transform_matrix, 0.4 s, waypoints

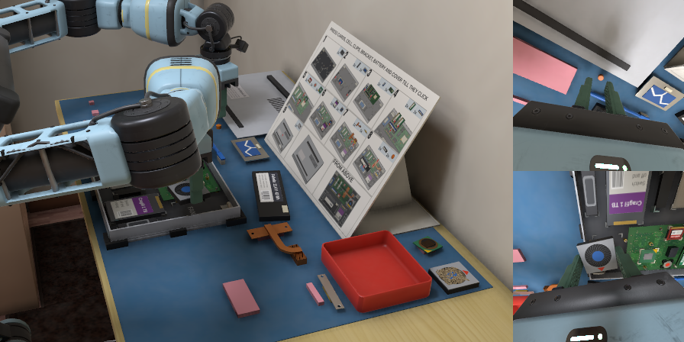R 479 -94 75, 0 0 -100, -16 99 0, 59. L 640 267 46, 0 1 -100, 27 -96 -1, 24. Base. Camera 229 -1154 734, 29 82 -50, 94 -33 1
right matrix: -0.987 -0.162 -0.004 0.479 -0.162 0.987 -0.003 -0.094 0.005 -0.003 -1.000 0.075; gripper: 0.059
left matrix: 0.962 0.274 -0.002 0.640 0.274 -0.962 0.006 0.267 0.000 -0.007 -1.000 0.046; gripper: 0.024
base: 0.000 0.000 0.000

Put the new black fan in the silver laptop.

right matrix: -1.000 -0.011 0.004 0.488 -0.011 1.000 0.002 -0.072 -0.004 0.002 -1.000 0.056; gripper: 0.049
